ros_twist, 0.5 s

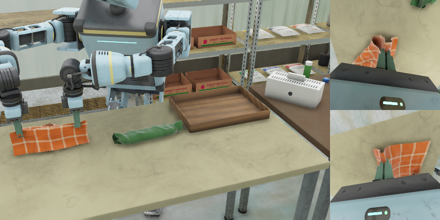R 614 -246 70, 0 1 -100, -89 -46 -1, 2. L 520 -69 70, 1 -1 -100, 89 45 0, 2. Base. Camera 1588 417 757, -86 -13 -49, -15 99 0

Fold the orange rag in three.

right_twist: {linear: {x: -0.026, y: -0.015, z: 0.192}, angular: {x: 0.00, y: 0.00, z: 0.00}}
right_gripper: {position: 0.000}
left_twist: {linear: {x: -0.026, y: -0.012, z: 0.192}, angular: {x: 0.01, y: 0.01, z: 0.00}}
left_gripper: {position: 0.000}
cmd_vel: {linear: {x: 0.000, y: 0.000}, angular: {z: 0.000}}
